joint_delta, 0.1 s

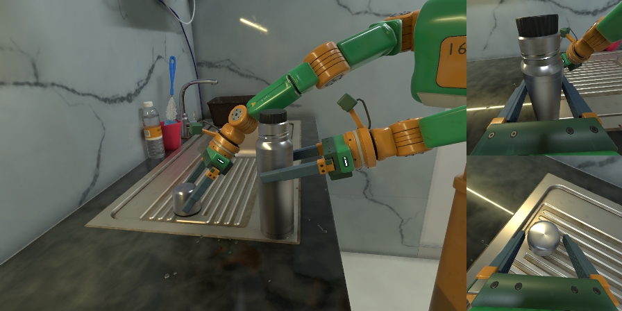R joints 80 0 125 49 121 27 -67, 566 -359 27, 64 -20 -74, -30 -95 -1, 80. L joints 76 2 -116 86 -19 -44 -67, 459 -167 136, 68 -68 -26, -70 -71 0, 64. Torso joints 837. Camera 743 213 342, -45 -82 -35, -86 50 -7

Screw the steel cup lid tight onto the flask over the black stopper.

R488506501481496493508500 L500500500501500499500490
